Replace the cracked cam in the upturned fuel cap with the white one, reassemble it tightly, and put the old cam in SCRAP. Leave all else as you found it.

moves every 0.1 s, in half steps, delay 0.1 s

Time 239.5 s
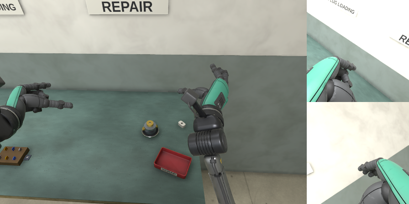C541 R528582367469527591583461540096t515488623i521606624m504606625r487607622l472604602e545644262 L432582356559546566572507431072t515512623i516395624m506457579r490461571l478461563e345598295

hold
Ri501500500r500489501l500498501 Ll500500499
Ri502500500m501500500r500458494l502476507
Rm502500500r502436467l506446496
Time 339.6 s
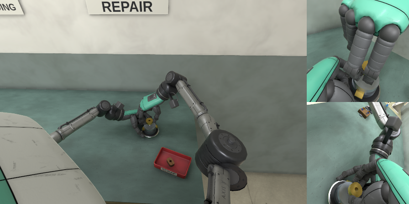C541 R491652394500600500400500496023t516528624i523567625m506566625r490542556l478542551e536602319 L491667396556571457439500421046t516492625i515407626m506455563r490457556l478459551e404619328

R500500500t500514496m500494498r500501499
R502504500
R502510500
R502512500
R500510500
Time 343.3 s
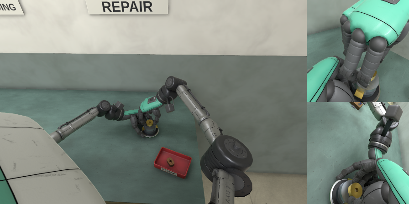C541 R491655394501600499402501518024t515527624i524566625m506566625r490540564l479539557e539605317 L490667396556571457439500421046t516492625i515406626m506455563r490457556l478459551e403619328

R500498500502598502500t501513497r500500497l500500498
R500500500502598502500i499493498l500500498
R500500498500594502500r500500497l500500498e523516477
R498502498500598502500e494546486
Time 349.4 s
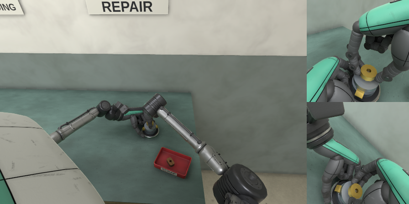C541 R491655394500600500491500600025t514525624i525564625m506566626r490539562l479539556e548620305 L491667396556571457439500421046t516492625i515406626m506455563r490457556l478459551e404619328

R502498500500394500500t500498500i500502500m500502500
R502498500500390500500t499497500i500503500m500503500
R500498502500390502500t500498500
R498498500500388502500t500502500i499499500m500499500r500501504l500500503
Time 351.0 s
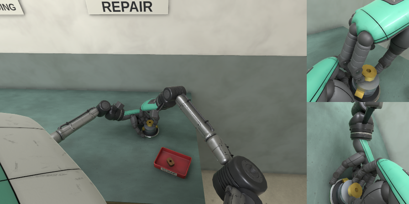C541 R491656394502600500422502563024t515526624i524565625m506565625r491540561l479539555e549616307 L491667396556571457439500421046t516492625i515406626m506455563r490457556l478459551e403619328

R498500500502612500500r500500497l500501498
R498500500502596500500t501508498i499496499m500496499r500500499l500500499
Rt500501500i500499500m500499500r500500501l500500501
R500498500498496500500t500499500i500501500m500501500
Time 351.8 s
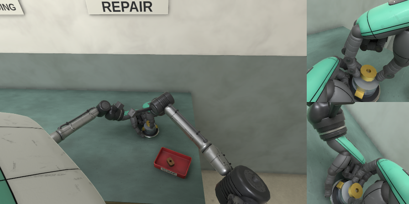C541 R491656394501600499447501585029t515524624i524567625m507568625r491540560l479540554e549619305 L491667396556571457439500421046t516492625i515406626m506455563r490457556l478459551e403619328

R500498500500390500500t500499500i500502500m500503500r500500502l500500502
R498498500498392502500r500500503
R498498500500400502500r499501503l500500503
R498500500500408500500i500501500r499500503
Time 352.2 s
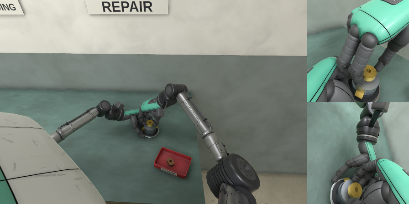C541 R491655394501600499403501524033t515522624i524570625m507571625r491540562l478540556e538613315 L491667396556571457439500421046t516492625i515406626m506455563r490457556l478459551e403619328

R498500498500432500500l500500502
R498498498500466500500r500500502
Rl500500501
Rr500500501
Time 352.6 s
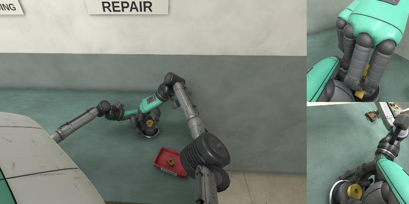C541 R491655394500600500401500485034t515522624i524571625m507571625r490540565l478540558e527606320 L490667396556571457439501421046t516492625i515406626m506455563r490457556l478459551e404619328

Rr500500501l501500501
R500500500500502498500t500505500i499496500m500495500
R502500500500506500500
R504500502500526500500m500495500
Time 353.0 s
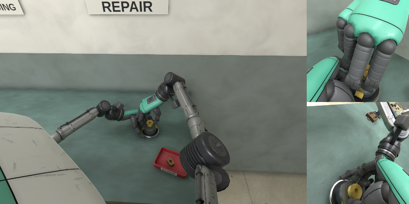C541 R491655394501600500401501486030t515524624i524569625m507568625r490540566l479540559e528607320 L491667396556571457439500421046t516492625i515406626m506455563r490457556l478459551e403619328

R504500502500558500500t500499500i500496500m500495500
R502500502500584500500t500501500i500501500m500499500
R502500500502598500500t501506499i500499500m499497499r500500499e586542444
R502500500502604500500t502512497i499496499m499495497r500500497l500500497
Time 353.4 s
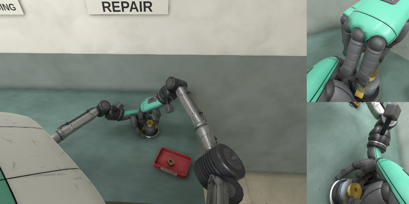C541 R491655395501600499405501530027t514524625i524567625m507566626r490540566l479540559e543615311 L491667396556571457439500421046t516492625i515406626m506455563r490457556l478459551e403619328

R500500498502606502500t502515496i499493498m499493497e549526455
R498500500502608502500t502513497i499492498r500500497e519534469
R498500500502610502500i499492498m500493498r500500497l501501498
R498500500500610500500t502511497i499494498m500494498l501500498
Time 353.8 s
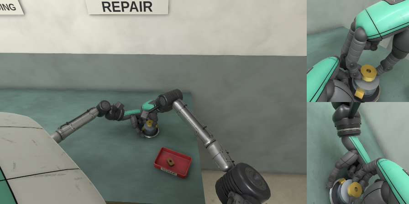C541 R491656394501600500443501582024t514527624i524567625m506565625r490540563l479540557e549620305 L491667396556571457439500421046t516492625i515406626m506455563r490457556l478459551e404619328

R498498502500574500500t501505499i500498499m500498499r500501500l500500499
R498498502500526500500t501500500i500501500m500501500r500500502l500499501
R500498500500466500500t501500500i500502500m500502500
R500498500500418500500t501499500i500503501m500502500
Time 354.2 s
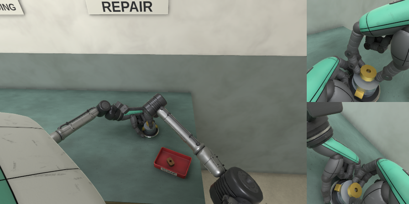C541 R491656394500600500491500600025t513526624i524566625m506565625r490541562l479540555e546623305 L490667396556571457439500421046t516492625i515406626m506455563r490457556l478459551e403619328

R502500500500394500500t501498500i500503500m500503500
R500500502500392500500
R502498502500390500500t500499500m500502500l500500501
R500498500498388500500t501501500m500499500r500500503l500500503
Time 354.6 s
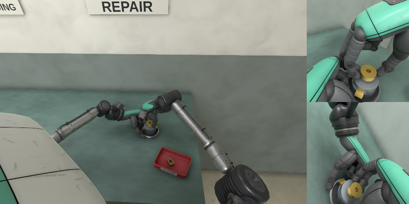C541 R491656395501600500425501566031t514524624i524570625m506569625r490540563l479539556e546618308 L491667396556571457439500421046t516492625i515406626m506455563r490457556l478459551e403619328

R500498498500396502500t501505500i500497500m500495500
R498500498500408502500
R498500498500420500500t500505500m500498500
R498500498500450498500t500499500i500497501m500501500
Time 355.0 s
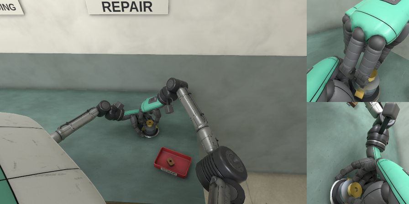C541 R491655395500600500400500509027t515526624i524568625m506566626r490540566l479539559e536612316 L491667396556571457439500421046t516492625i515407626m506455563r490457556l478459551e403619328

R500500500500488498500i500496501
R504500502500534498500i500496501 Lt500475497
R504500502500570500500t499502500i500498500m500499500
R504500500502592500500t500507499i499497499m500497499r500500499
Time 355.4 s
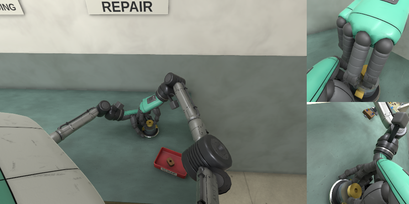C541 R491655395501600500400501503027t515524625i524566626m506567626r490540566l479539559e536612316 L490667396556571457439500421046t516492625i515406626m506455563r490457556l478459551e403619328

R502500500502604500500t501512497i499494497m500494498r500500497l500500498e582540442
R502500500502610500500t502516496i498491497m500492497l501500497
R500500500502610502500r500500497
R498500500502610502500r500500497l501501497
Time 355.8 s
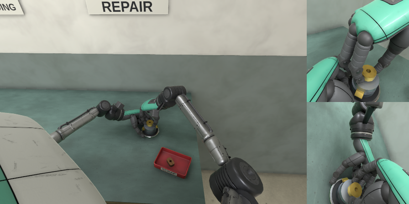C541 R491656394502600499422502563024t515527624i524566625m506566625r490540564l479539558e547618307 L491667396556571457439500421046t516492625i515406626m506455563r490457556l478459551e404619328

R498500500500612502500r500500497
R498500502502594502500t501509498i499495499m500496499r500500499l500500499
R500498502502550500500t501502500i500499500m500499500r500500501l500499501
R500498502500496500500t501500500i500501500m500501500r500500502
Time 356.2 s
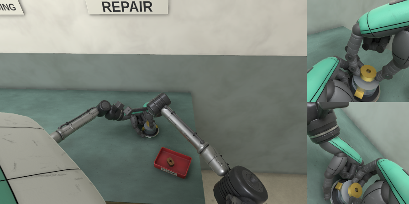C541 R491656394500600500485500599024t514526624i524565626m506565625r490540561l479540555e548622305 L491667396556571457439500421046t516492625i515406626m506455563r490457556l478459551e404619328

R500500500498440498500t501499500i500502500m500502500
R502500500498404498500t501499500i500503500m500503500l500500501
R502500500498392500500t500498500i500503500m500503500
R502498502500392502500i500503500
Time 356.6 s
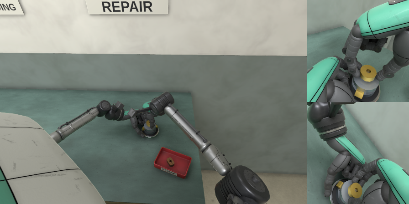C541 R491656394502600500447501585029t515524625i524568626m506568625r490540563l479539556e549619305 L491667396556571457439500421046t516492625i515406626m506455563r490457556l478459551e403619328

R500498502500390502500m500502500
R498498500500390502500t501506500i500494500m500496500r500500503l500500503
R496498498500400502500m500495500
R498500498500412500500t500506500i500493500m500495500
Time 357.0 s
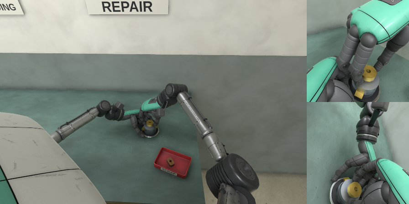C541 R491655395501600500403501523028t515525625i524567626m506568625r490540564l478539558e538613315 L491667396556571457439500421046t516492625i515406626m506455563r490457556l478459551e403619328

R500498498500434500500t500501499i499498499
R500498498500470500500t500507498i499495498m500498499l501500500
R502500500500512498500t500514497i499493498m500496498r500500498l501500497
R504500502500554498500t500518495i499492498m500494497r500500497
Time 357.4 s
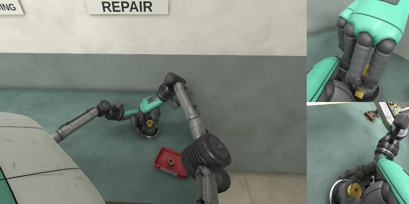C541 R491655395500600500401500487026t516525625i524565626m506565626r490540566l478539560e528607320 L490667396556571457439500421046t516492625i515406626m506455563r490457556l478459551e403619328

R504500502500582500500e587546450
R502500502502596500500t501516496i498491498r500500497l501500497
R500500500502604500500t501515496r500500497
R500500500502606500500e545534453
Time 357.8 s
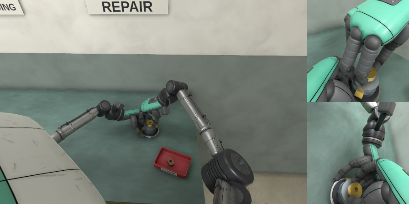C541 R491655394501600499407501536023t515527624i525566626m506566625r490540563l479539556e543615311 L491667396556571457439500421046t516492625i515406626m506455563r490457556l478459551e404619328

R500500500502608502500r500500497l500500498
R500500502500610502500e499530482
R500502502500610500500t501514497i498492498m500494498l500500498
R500500502502580500500t501506499i499496499m500497499l501500500
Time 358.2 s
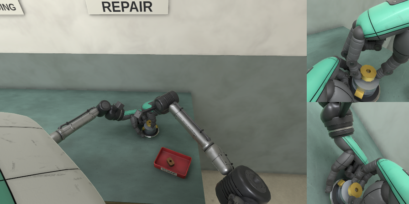C541 R491656394501600500459501591023t515527624i524565626m506565625r491540559l479539553e549621304 L491667396556571457439500421046t516492625i515406626m506455563r490457556l478459551e404619328

R500500502502532500500t501500500i500501500m500501500r500500501l500500501
Rt501500500
Rt500499500i500503500m500502500l500500501
R500500500t500499500i500503500m500503500r500500501
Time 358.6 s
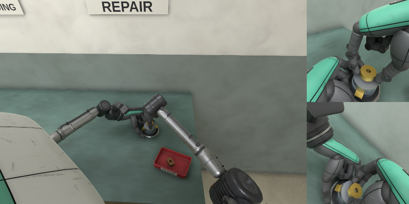C541 R491656395500600500491500600027t515524625i524566626m506566625r491540560l479539554e546623304 L491667396556571457439500421046t516492625i515406626m506455563r490457556l478459551e404619328

Rt500497499i500504500m500505500
Rt500497499m500503500
Ri500502500
Rt500499500i500502500r500500502l500500502
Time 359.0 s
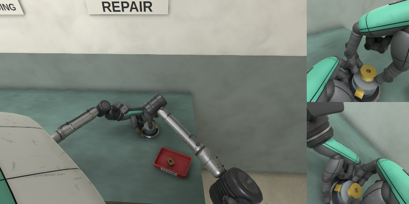C541 R491656395500600500491500600034t515522624i524570626m506570625r491540560l479539554e546623305 L491667396556571457439500421046t516492625i515406626m506455563r490457556l478459551e404619328

R498498498500496500500t500501500l500500504
R498498498500492500500i499500499
R500498498498462500500r499500502
R502498498498424498500l500500502
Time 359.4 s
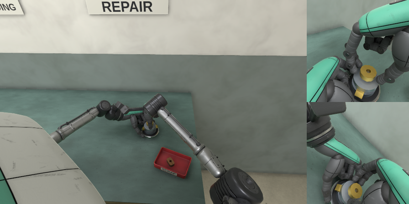C541 R491655394500600500488500599034t515522624i524572626m506570625r491540562l479539557e546623304 L491667396556571457439500421046t516492625i515406626m506455563r490457556l478459551e404619328

R504498500500398500500r500500502
R502498500500390500500r500500502
R500498502500388502500
R498498502500388502500r500501502
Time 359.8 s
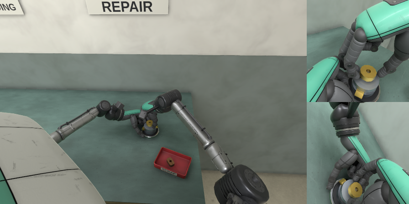C541 R491656394502600499431502572034t515522624i523571625m506570625r490540564l479539559e548620306 L491667396556571457439500421046t516492625i515406626m506455563r490457556l478459551e404619328

R498500500500398502500t500504500i500496500m500496500
R498500498500408500500
R500498498500420500500t500504500m500496500
R500498500500454500500t500499500i500496500m500496500
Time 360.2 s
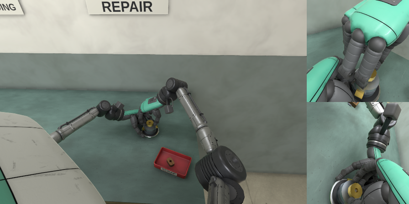C541 R491655394501600500400501507028t515525624i523568625m506568625r490540566l479539559e535612316 L491667396556571457439500421046t516492625i515406626m506455563r490457556l478459551e404619328

R500500500500494500500i500496500m500495500
R502502502500540498500i500496500m500501500
R504500500500572498500i500501500m501500500
R506500500502592500500t500507499i500499500m500498499r500500499e590550445
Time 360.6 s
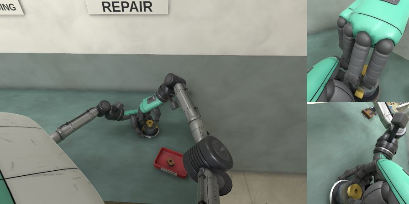C541 R491655394501600500400501498027t515523624i524565625m506565625r490540566l479539559e532610318 L490667396556571457439500421046t516492625i515406626m506455563r490457556l478459551e404619328

R504500500502604500500t501512498i499496499m500493498r500500497l500500497
R502500500502610500500t501514497i499493498m499491497l501500497
R500500500502612502500r500500497
R500500500502610502500t501513497i499492498m500491497r500500497l501501498
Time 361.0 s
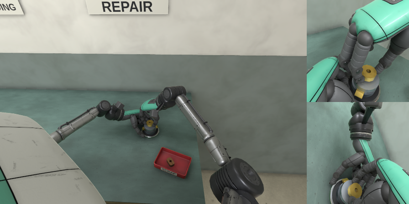C541 R491655394502600499423502564024t515526624i524565625m506565625r490540564l479539557e547618307 L491667396556571457439500421046t516492625i515406626m506455563r490457556l478459551e404619328

R498500500500612502500m500492497l501500498
R498500500502592500500t500507499i499496499m500495499r500500499l500500499
Rt500501500i499500500m499500500r500500501l500499501
R500500500500488500500t501499500i500501500m500501500r500500502
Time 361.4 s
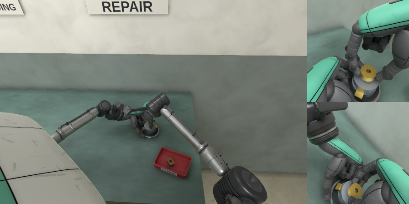C541 R491655394500600500487500599024t515526624i524565625m506565625r491540561l479539555e547622305 L491667396556571457439500421046t516492625i515406626m506455563r490457556l478459551e404619328

R502500500498434500500t501499500i500502500m500502500
R502500500498402500500t501498500i500502500m500502500
R500498500500392500500t500498500i500503500m500502500
R500498502500390500500t500498500m500502500
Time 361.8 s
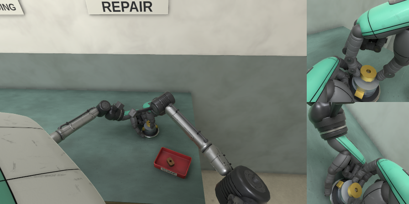C541 R491656394501600499454501589028t515524624i524568626m506568626r491540563l479539556e549620304 L491667396556571457439500421046t516492625i515406626m506455563r490457556l478459551e404619328

R500498502500388502500t500499500
R498498500500392502500t500505500i500495500m500494499r499500503l500500503
R498498500500402502500
R498498500500410500500t500505500i500494500
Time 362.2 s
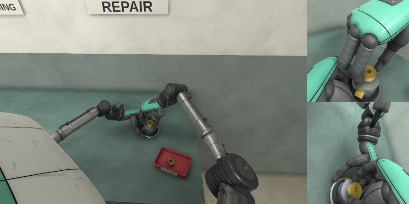C541 R491655394501600500402501522027t515525624i524567626m506567626r490540565l479539558e537613315 L491667396556571457439500421046t516492625i515406626m506455563r490457556l478459551e404619328

R500498498500438500500t499502499i500498499m500499499
R500498498500476500500t500508498i499497499m500497499r500500499l500501499
R502500500500522498500t500514496i499495498m500495498r500500497l501500497
R504500502500560498500t501516496i499494498m500494497
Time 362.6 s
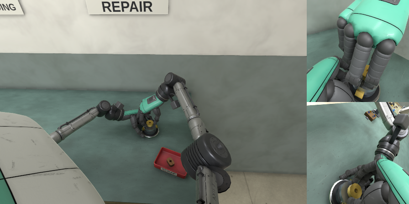C541 R491655394500600500401500487026t515524624i524565625m506565625r490540566l479539559e529607320 L490667396556571457439500421046t516492625i515406626m506455563r490457556l478459551e404619328

R504500500500586500500m500493497r500500497l501501497e590546449
R502498500502598502500r500500497l501500497
R500498500502604500500i499493499
R500500500502606500500r500500497l500500498e541534457
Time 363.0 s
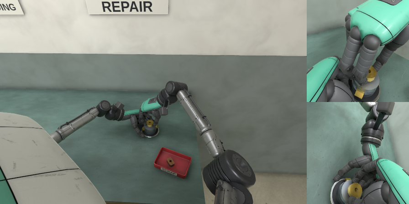C541 R491656394501600500412501548024t515527624i524565625m506566625r490540562l479539555e547617308 L491667396556571457439500421046t516492625i515406626m506455563r490457556l478459551e404619328

R500500500502608502500
R500500500502610502500i499493498r500501497l500501498
R498500500500608500500t502511497i499495498m500494498
R498498500500570500500t501504499i499498499m500498499r500500499l501500500
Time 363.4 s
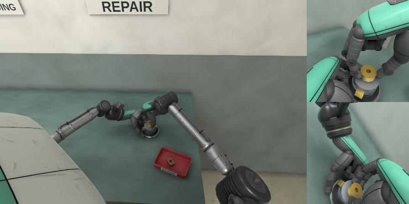C541 R491656394501600500462500593024t514527624i524565626m506566625r490540559l479540553e549621304 L491667396556571457439500421046t516492625i515406626m506455563r490457556l478459551e404619328

R498500500500520500500t500499500i500501500m500501500r500499502l500499501
R500500500500460500500i500502500m500501500
R502500500498416498500t501499500i500502500m500502500
R502498500498394498500t500498500i500503500m500502500
